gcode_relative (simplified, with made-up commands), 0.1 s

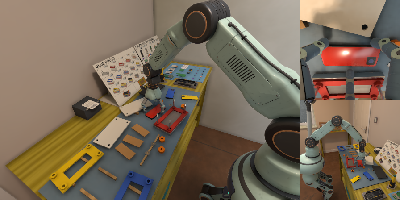R 496 -196 31, 0 1 -100, -67 -74 0, 91, tips 0 -54 146, 46 27 147, -47 27 147. Base. Camera 160 396 575, 43 -70 -58, -87 -49 -5

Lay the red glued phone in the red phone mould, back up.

G91 G1 X0.1 Y0.1 Z-2.0 A0.0 B0.0 C0.0 S91.5
